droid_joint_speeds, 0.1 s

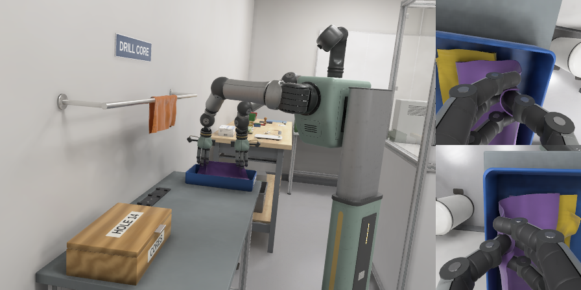R joints 104 -6 -128 79 -63 17 41, 546 -3 92, 4 -16 -99, -69 71 -14, 0, tips 0 -6 145, 23 -6 143, 0 9 150, -23 -3 144. L joints 95 13 -122 59 -58 16 -87, 697 139 88, 13 -7 -99, 66 -73 14, 0, tips 0 4 144, 23 3 144, 0 -11 149, -23 7 143. Torso joints 784. Base. Camera -824 1421 534, 73 -66 -17, -66 -75 7

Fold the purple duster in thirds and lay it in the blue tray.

[-0.07, -0.18, 0.02, -0.05, -0.16, -0.17, 0.15, 1.00, 0.000, 0.000, 0.000, 0.000, 0.000, 0.000, 0.000, 0.000, 0.000, 0.000, 0.000, 0.000, -0.03, 0.36, 0.10, 0.45, 0.23, -0.31, 0.13, 1.00, 0.000, 0.000, 0.000, 0.000, 0.000, 0.000, 0.000, 0.000, 0.000, 0.000, 0.000, 0.000, -0.010, 0.000, 0.000, 0.00]
